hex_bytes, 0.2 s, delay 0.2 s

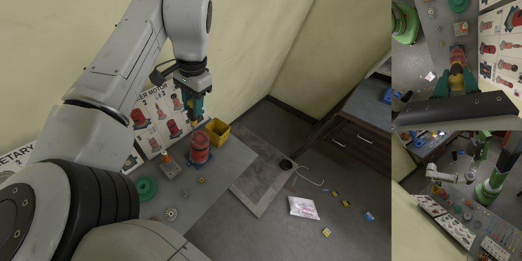R -9 297 317, 0 100 0, -70 0 71, 31. Base. Head -6 52. Camera 651, 0 79 62, 100 0 0

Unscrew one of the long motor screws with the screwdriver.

7FF8058067FA7FDD7DC5A800800800800800
